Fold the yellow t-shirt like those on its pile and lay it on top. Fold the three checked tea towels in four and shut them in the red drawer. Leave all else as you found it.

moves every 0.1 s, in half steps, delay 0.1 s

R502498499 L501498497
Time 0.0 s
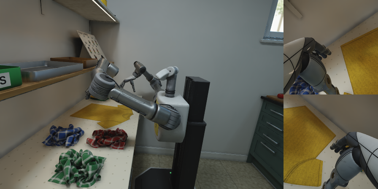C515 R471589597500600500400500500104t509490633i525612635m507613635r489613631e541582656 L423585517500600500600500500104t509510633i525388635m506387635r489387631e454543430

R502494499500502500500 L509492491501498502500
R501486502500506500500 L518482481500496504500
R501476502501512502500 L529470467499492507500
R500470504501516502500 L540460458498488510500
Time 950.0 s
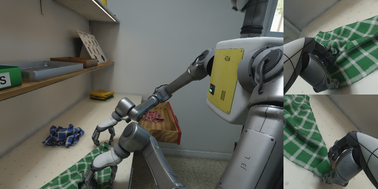C515 R455623434497600499406496466044t514521634i525580636m506581635r489581631e540569509 L468623371497600499598503520043t514479634i525420635m506420635r489419631e538583300

hold
hold
R502500499
R502504499 L502504499
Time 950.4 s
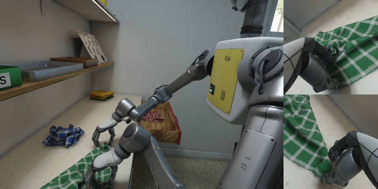C515 R455624433496600499406496466044t514521634i525580636m506581635r489581631e540569509 L468624371496600499598504520043t514479634i525420635m506420635r489419631e539584300

R502510499 L502510499
R500512500 L502512499
R500510500 L502510499
R502510499 L502510499
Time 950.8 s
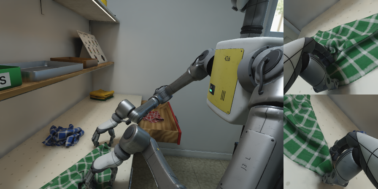C515 R455625433496600499406496466044t514520634i525580636m506581635r489581631e540570509 L468625371496600500598504520043t514479634i525420635m506420635r489419631e539584300

Rt500501500 L499508498
R500508500 L499506498
hold
R503506501t500502500 L502504499
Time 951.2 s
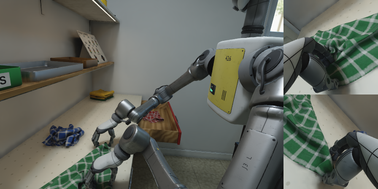C515 R455625433497600499406497466045t514520634i525580636m506581635r489581631e539570508 L468625371497600500598503520043t514479634i525420635m506420635r489419631e539584300

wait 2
Rt500503500i500498500m500498500r500498500 Lt500498500i500501500m500502500r500502500
Rt501506500i500494500m500495500r500495500 L502502499t501495500i500505500m500505500r500506500
R502504499t501509500i500491500m500492500r500491500 Lt501492500i500508500m500509500r500509500
Rt502512500i500490500m500490500r500490500 Lt502489500i500510500m500510500r500510500
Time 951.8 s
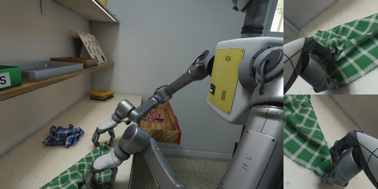C515 R455625433497600499406497466042t514520634i525578636m506579635r489579631e540570508 L468625371497600500598503520041t514478634i525421635m506422635r489421631e539584300

Rt502513500i500489500m500489500r500489500 L499504498t500498500i500511500m500511500r500510500
R500506500t502515499i500494500m500489500 Lt500502500i500511500r500505500
Rt503516499i500494500m500495500r500495500 Lt501484496i499506498m500504498r500505500
Rt502511499i500496500m500496500r500496500 Lt503468490i498512494m500506496r500504500
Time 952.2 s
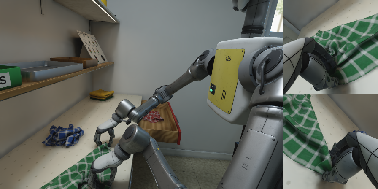C515 R455625433497600499406497466025t514524636i525566636m506566635r489566632e540570509 L468625371497600500598503520025t514475634i525434636m506434636r489433632e539584300

R499504498t502511499 L502504499t505457483i497516492m500509495
Rt502513497i499496498m500498499r500497500 L502502499t503471487r500502500
Rt503527492i498489496m500495498r500494500 L502502499t501478490m499507498r500502500
Rt504532488i497485494m500492497r500494500 Lt502478489i498515494r500502500
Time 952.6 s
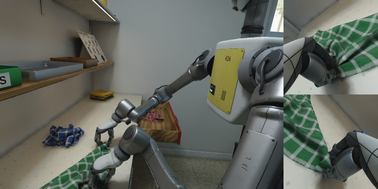C515 R455625433497600499406497466014t515531635i525561635m506562635r489562632e540570508 L468626371496600499598504520000t518454629i524440633m507439632r489437631e539584300

Rt502520492i498490496m500494497 Lt502477489i498517494m499507498r500503500
R503502501t501514494i499492497m500497498 L502504499t502477489m500508498r500503500
R501504502t500511496i499493498m499498499r500499500 Lt502478490r500503500
R500506500t500508498i500495499r500499500 Lt501480491i498515494r500503500
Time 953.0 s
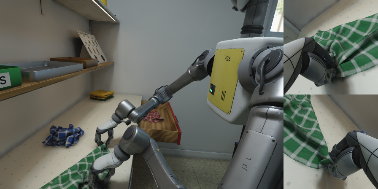C515 R455626433496600499406496466000t518544632i524558634m507559634r489557632e540570508 L468626371496600500598504520000t518454630i524440634m506441633r489441631e540584300

Rt500505499i499496499m500498500 Lt501484493i498514495m500506498r500503500
Rt500503499i500497499m500499500r500498500 Lt500488496i498511497m500505499
Rt500502500i500498500 Lt500491497i498509497m500504499
Rt499500500i500499500 Lt500493499i499507498m500503500r500501500
Rt499499500 Lt500496499i500506498m500502500r500502500
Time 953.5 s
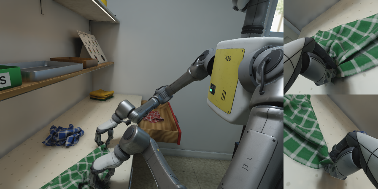C515 R455625433496600499406496466000t517543633i525557635m506559635r489555632e540570508 L468625371496600499598504520000t518455631i524441635m506442634r489444632e539584300

L503504501t499499500i500504499m500501500
Rt499498501i500501500m500500501 Lt499501500i500503499
Lt499502501i499502500m500501500
Lt499502501i500501500
R503506501 Lt499503501
Rt499497501
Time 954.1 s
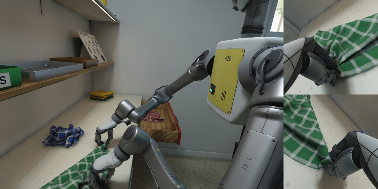C515 R455625433496600499406496466000t517542633i524558635m506558635r489554632e540570508 L468626371496600499598504520000t517457633i525442635m506442635r489446632e539584300

Lt499503501
hold
Rt499500500i500498500 Lt499500500i500501499
Rt501512496i499492497m500497498 Lt501489496i498508497m500504498
Rt502524489i497485494m500493496 Lt502476490i497515494m500508497
Rt504534482i496480490m500490494r500499500 L503504501t504468483i496520491m500510495
Rt504533482 Lt504468483r500501500
Rt504533482m499490495 Lt504468483i496520490m499511495
Rt504533482i496480490 Lt504468483r500502500
Rt504533483r500499499 Lt504468483i495521490m499512495
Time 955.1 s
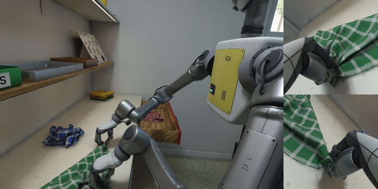C515 R455625433496600499406496466000t518545632i525557635m506557634r489554632e540570508 L468625371496600499598504520000t518455632i525442635m507443635r489447632e539584300

Rt504533483m500490495 Lt504468483
Rt504533482i496479490 Lt504468483i496522490
Rt504533482r500499500 Lt504467483m498512494r500501500
Rt504533482m498489495 Lt504467483i495522489
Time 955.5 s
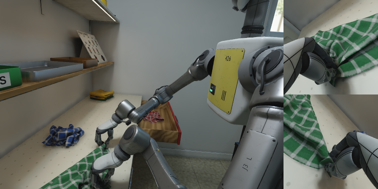C515 R455625433496600499406496466000t518545633i524557635m507557634r489553631e540570508 L468625371496600499598504520000t518454632i525443635m508444635r489448632e539584300

R503502501t504533482 L501504502t504467482i495523489
R503496503500502500500t504533482 L501498502500502500500t504467482m497513494
R506488504500506500500t504533482 L500490500500504500500t504467482
R509480505500508500500t504533482 L498480501500504500500t504467482
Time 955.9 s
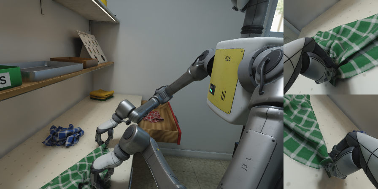C515 R455625433496600499406496467000t518545633i524557635m505556634r489552631e540571508 L468625371496600499598504519000t519448631i525444635m506451633r489449632e539584300

R512472501499506503500t504533482m501491495 L498472501499504503500t503474485
R512470501499506503500t504533482 L497470499499506503500t503475485
R512468501500508500500t504533482 L497468499501508502500t502475485
R512470501500508500500t504533482i496478489 L496470500501506502500t502475485
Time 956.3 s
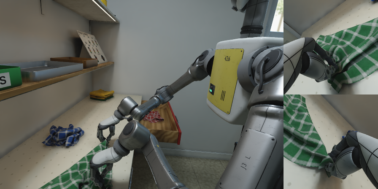C515 R457619434495600498404495473000t518545633i524557635m506556634r489552631e542571510 L467619371495600499599505515000t519446630i527442636m505456630r489449632e538583299

R507482501501506502500t504533482r500499500 L497482499t502475486m501500500r500498500
Rt504533482 L502494499t502475486r500496500
R502498499500500500500t504533482 Lt503475485i493524488
Rt504533482m499490495 Li494523489
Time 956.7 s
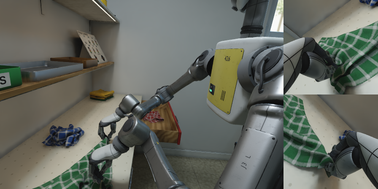C515 R458616434494600499403494476000t518545632i525557635m506556634r489551631e542571510 L466616371494600499599506513000t519446630i527442636m506455630r489446632e537581298

Rt504533482 Lt504483490i495518492m499498501
Rt504533482 L502498499t502491495i496514495m499496502
Rt504533483 Lt500500498i497509497m500494503
Rt504533483 Lt499505500i496504499m500493503
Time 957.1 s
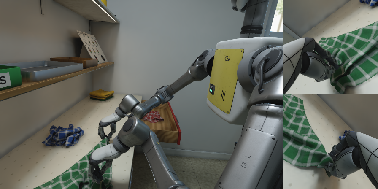C515 R458616434494600498403494476000t518545632i525557635m506556634r489551631e542571510 L466616371494600499599506514000t519447630i528443636m505454631r489445632e537581298

Rt504533483 L504498500500500504500t498510501i499498500m501489504r500494500
Rt504533482 L504496500499500507500t496522503i500485502m501481504r500488500
Rt504533482i495477489 L507496501498498510500t495529502i501479502m500478503r500477500
Rt504533482 L510498502498498514500i500480501m500479500r500482500
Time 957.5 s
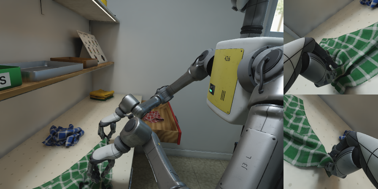C515 R458616434494600499403494476000t518546633i525557635m506556635r489551631e542571510 L466616371491600499599509514011t516463632i527434637m506438635r489436632e537582298

Rt504533482 L510498502497498517500t498511500i499488499
Rt504533482 L509498500497498517500i498496498m500493500r500496500
Rt504533482 L509500500499498516500t500500501
Rt504533482 L509500500499498516500
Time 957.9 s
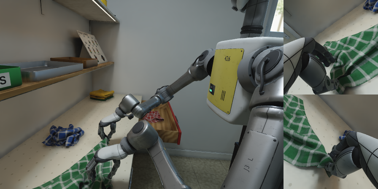C515 R458616434494600499403494476000t518546633i525557636m506556635r489551631e542571510 L468616371479598496597521515043t514480633i526420636m506421635r489421632e540584298

Rt504533482 L507500501497498517500
Rt504533482 L508502503497498517500
Rt504533482 L508508503499498516500i500501500
Rt504533482 L505514502500500513500t500499501e506502499
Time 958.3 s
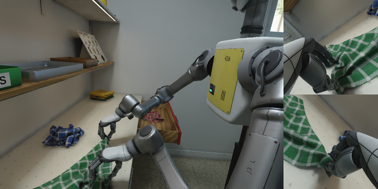C515 R458616434494600499403494476000t518546633i525557636m506556635r489551631e542571510 L469616372467594494593533516042t514479633i525420636m506421636r489420632e544585298

Rt504533482 L504516500499500512500
Rt504533482 L504516500498500510500
Rt504533482 L504514500499500507500
Rt504533482 L503508501500500504500
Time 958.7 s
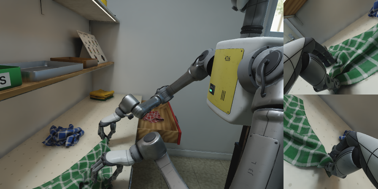C515 R458616434494600499403494476000t518546633i525557636m506556635r489551631e542571510 L469619372460591493590541516041t514478634i525421636m506421636r489420632e546586298

Rt504533482 L503504501
Rt504533482
Rt504533482 L502500499
Rt504533482
Rt504533482
Rt504533482
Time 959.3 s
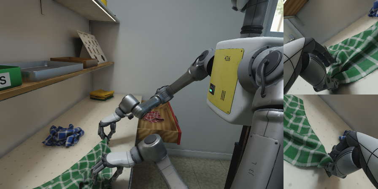C515 R458616434494600499403494476000t518546633i525557636m506556635r489551631e542571510 L469621372459591493589542516041t514478634i525421636m506421636r489420632e547587298

Rt504533482
Rt504533482 L502500499
Rt504533482 L502502499
Rt504533482 L502502499
Rt504533482 L502502499
Rt504533482 L502504499
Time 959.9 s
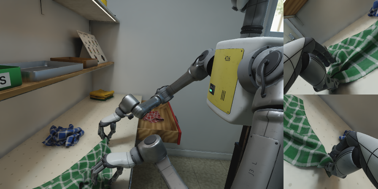C515 R458616434494600499403494476000t518546633i525557636m506556635r489551631e542571510 L469621372459591493589542516041t514478634i525421636m506421636r489420632e547587298

Rt504533482 L502504499
Rt504533482 L502502499
Rt504533482 L502502499
Rt504533482 L502504499
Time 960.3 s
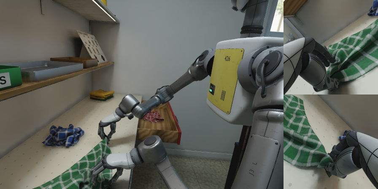C515 R458616434494600499403494476000t518546633i525557636m506556635r489551631e542571510 L469622372459591493589542516041t514478634i525421636m506421636r489420632e547587298

Rt504533482 L502504499
Rt504533482
Rt504533482
Rt504533482 Lt500501500
Rt504533482
Rt504533482 L500502500499500503500
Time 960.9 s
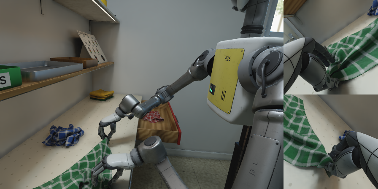C515 R458616434494600499403494476000t518546633i525557636m506556635r489551631e542571510 L469622372459591493590542516040t514477634i525421636m506421636r489420632e547587298

Rt504533482 L504502500
Rt504533482 L509502500t500502500i499500499
Rt504533482 L512502501
Rt504533482 L517502503
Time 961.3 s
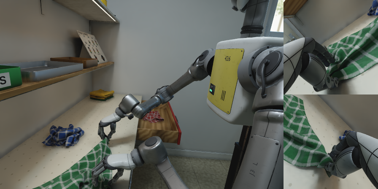C515 R458616434494600499403494476000t518546633i525557636m506556635r489551631e542571510 L470623372458591493589542515038t514475634i525421636m506421636r489420632e548588298

Rt504533482 L521500502t499505501
Rt504533482 L522502501t499506501
Rt504533482 L521502502t499506501
Rt504533482 L521504503t499508501
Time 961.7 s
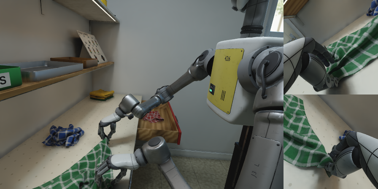C515 R458616434494600498403494476000t518546633i525557636m506556635r489551631e542571510 L473623373458590493589543515037t515474634i524421635m506421636r489420632e550589299

Rt504533482 L521504502
Rt504533482 L518502501t498510501
Rt504533482 L515502500t498511501
Rt504533482 L512504501t498511501
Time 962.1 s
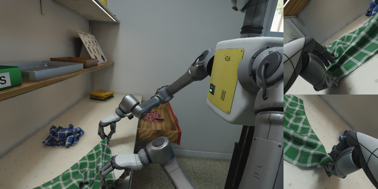C515 R458616434494600499403494476000t518546633i525557636m506556635r489551631e542571510 L477623373458590493589543515037t515474634i524421635m506421636r489420632e552590299

Rt504533482 Lt498512501
Rt504533482
Rt504533482 Lt498513501
Rt504533482 Lt498514501
Rt504533482 Lt498515501
Rt504533482 L504504500501500497500
Rt504533482 L504506498501500493500t497516501
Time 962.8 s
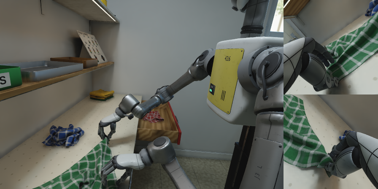C515 R458616434494600499403494476000t518546633i525557636m506556635r489551631e542571510 L478623373458590493589543516037t514475634i524421635m506421636r489420632e553590299

Rt504533482 L504506498500500491500
Rt504533482 L504506498501500488500t497517501
Rt504533482 L502506499502502486500
Rt504533482 L502506499503502483500t497517501
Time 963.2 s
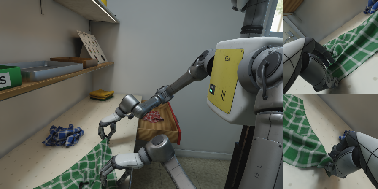C515 R458616434494600498403494476000t518546633i525557636m506556635r489551631e542571510 L478623373463593494591537516038t514475634i524421635m506421636r489420632e552590299

Rt504533482 L504506498503500483500
Rt504533482 L504504498501500484500t497517500
Rt504533482 L502506499501500484500
Rt504533482 L501506497503500483500
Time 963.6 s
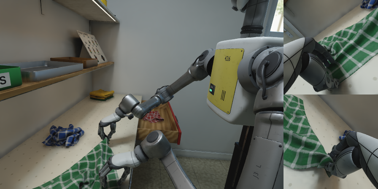C515 R458616434494600498403494476000t518546633i525557636m506556635r489551631e542571510 L478623373475597496595526516042t514479634i524421635m506421636r489420632e551589299

Rt504533482 L502504499503500483500t498512500
Rt504533482 L502504499501500484500t498509501
Rt504533482 L500504500500500487500t499505501
Rt504533482 L499502498501500488500t499501500m500501500r500501500
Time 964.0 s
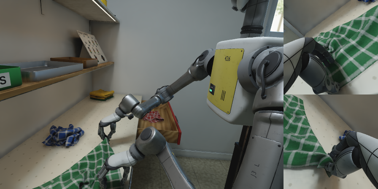C515 R458616434494600499403494476000t518546633i525557636m506556635r489551631e542571510 L478624373487599498598513516050t512487634i524421635m506421636r489420632e549589300

Rt504533482 L501502497503500492500t501483498i500508499m500505499r500504500
Rt504533482 L502502499502500495500t503468493i499515497m500509497r500505500
Rt504533482 Lt504463490i499518496m500511497r500506500
Rt504533482 L500500500t499506501i501492501m500495501r500496500
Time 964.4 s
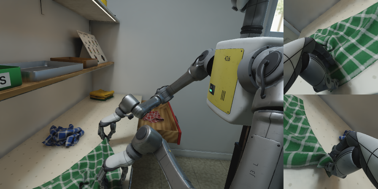C515 R458616434494600499403494476000t518546633i525557636m506556635r489551631e542571510 L478625373494600499598506517028t515472633i524429634m506426634r489424632e548588301

Rt504533482 L500502500i501486503
Rt504533482 L500502500
Rt504533482 L502502499
Rt504533482 Lt499508501
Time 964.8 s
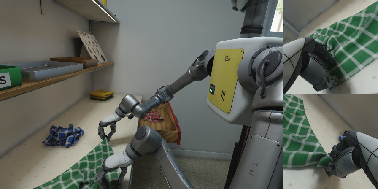C515 R458616434494600499403494476000t518546633i525557636m506556635r489551631e542571510 L477625373494600499598506517034t515472633i525422635m506422635r489420632e547588301

Rt504533482 Lt499508501
Rt504533482 Lt498509501
Rt504533482 Lt499504501i500501500m500502500r500502500
Rt504533482 Lt500498501i500505500m500505500r500506500
Rt504533482 Lt501494501i500508500m500508500r500509500
Rt504533482 Lt501491501i500510500m500510500r500511500
Rt504533482 Lt502490500i500511500m500511500r500511500
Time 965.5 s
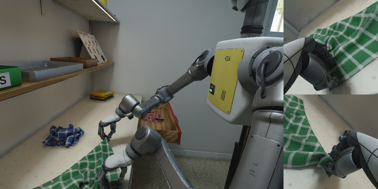C515 R458616434494600498403494476000t518546633i525557636m506556635r489551631e542571510 L478625373495600499598506516029t515472634i525426635m506426635r489426632e547588301

Rt504533482 Lt501494498i500503499m500502499r500506500
Rt504533482 Lt503476492i499511496m500506497r500505499
Rt504533482 L499504498t500498499i500502500m500502500
Rt504533482 Lt499506501r500502500
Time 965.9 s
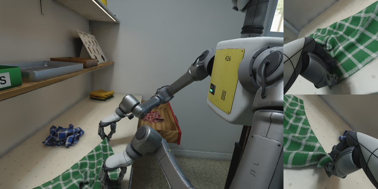C515 R458616434494600498403494476000t518546633i525557636m506556635r489551631e542571510 L478625373495600499599505516011t517462633i524436634m506434634r489436632e547589301

Rt504533482 Lt498512503i501499502m500502502
Rt504533482 L504500498t500491498i499504498m500502499r500502500
Rt504533482 L502504499t503474490i498513494m500506496
Rt504533482 Lt504466485i497517492m500508495r500503500
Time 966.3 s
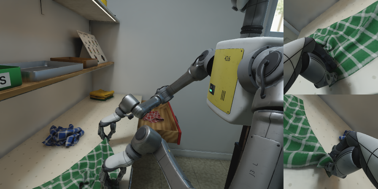C515 R458616434494600498403494476000t518546633i525557636m506556635r489551631e542571510 L478625373494600499598506516008t517462633i525439635m506438635r489438631e548589301

Rt504533482 Lt502477489i498512495m500506498
Rt504533482 Lt502479490m500503499
Rt504533482 L502502499t501482492i499512496r500502500
Rt504533482 L502504499t501485494i499510497m500502500
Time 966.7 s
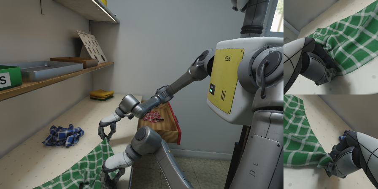C515 R458616434494600499403494476000t518546633i525557636m506556635r489551631e542571510 L478626373494600499598506516000t518453631i524441633m506442633r489441631e548589301

Rt504533482 Lt500488495i499508497r500502500
Rt504533482 Lt500491497i499507498m500501500
Rt504533482 Lt500494498i499505498m500501500r500501500
Rt504533482 Lt499496499i499504499m500500501
Rt504533482 Lt499498500i499503500m500499501
Rt504533482 L502504499t499499500i500502500
Rt504533482 Lt499500500r500501500
Rt504533482 Lt499501501i500501500
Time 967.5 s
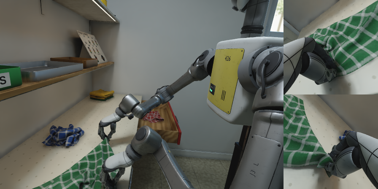C515 R458616434494600498403494476000t518546633i525557636m506556635r489551631e542571510 L477626373494600499598506516000t518454632i525441635m506441634r489443631e548589301

Rt504533482 Lt499502501m500499501
Rt504533482 Lt499503501i499500500
Rt504533482 Li500501500r500501500
Rt504533482 Lt499504501i501500500
Rt504533482
Rt504533482 Li500499500
Rt504533482 Lt499503501i499500500
Rt504533482 Lt500497500i499503499m500501500
Rt504533482 Lt500492498i499507498m500503499
Rt504533482 Lt501489496i499508497m500504498
Rt504533482 Lt501489496i498509497
Rt504533482 Lt501489496r500501500
Rt504533482 Lt501489496
Rt504533482 Lt501489496m500503499
Rt504533482 Lt501489496
Rt504533482 Lt501489496
Rt504533482 Lt501488496
Rt504533482 Lt501488496
Rt504533482 Lt501488495i499509496m500504498
Rt504533482 L502498499500500500500t501488495i499510496
Rt504533482 L500496500t501488495
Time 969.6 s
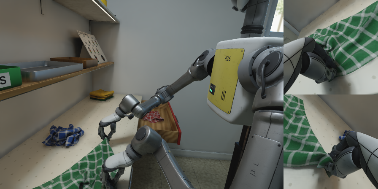C515 R458616434494600498403494476000t518546633i525557636m506556635r489551631e542571510 L477626373494600499598506516000t518453633i525441635m506442635r489446631e548589301

Rt504533482 L497494499499500498500t501488496
Rt504533482 L497486499t501488496
Rt504533482 L497480497t501488496
Rt504533482 L494476496t501488495r500501500
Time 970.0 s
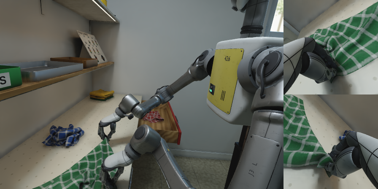C515 R458616434494600498403494476000t518546633i525557636m506556635r489551631e542571510 L477624373495600499599505516000t518453633i526441635m506442635r489446631e547588301

Rt504533482 L490474498t501488495
Rt504533482 L488476499500502500500t501488495
Rt504533482 L488476497500504500500t501488495
Rt504533482 L487476495498504501500t501488495
